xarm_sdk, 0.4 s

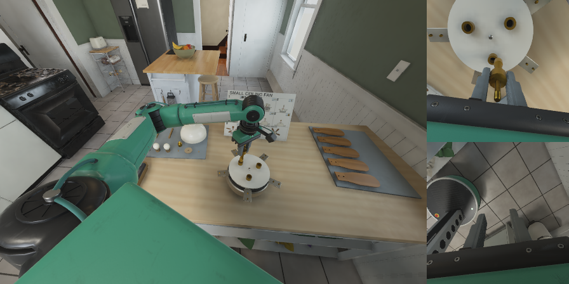R 241 -564 300, 0 0 -100, -2 -100 0, 38. L 538 130 217, 0 0 -100, -89 46 0, 26. Base. Head 30 45. Camera 124 38 678, 61 35 -71, 50 -87 0
right.set_servo_cartesian([241.1, -564.1, 300.3, 179.9, -0.3, -1.1])
right.set_gripper_position(293)
left.set_servo_cartesian([538.3, 129.8, 216.5, 179.9, 0.2, -117.6])
left.set_gripper_position(198)
base.move(0.0, 0.0, 0.0)
head.move(29.9, 45.0)

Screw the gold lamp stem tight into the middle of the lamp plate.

right.set_servo_cartesian([241.2, -563.8, 300.6, 179.9, -0.3, -1.1])
left.set_servo_cartesian([539.8, 82.1, 207.6, 180.0, 0.0, -104.0])
left.set_gripper_position(4)
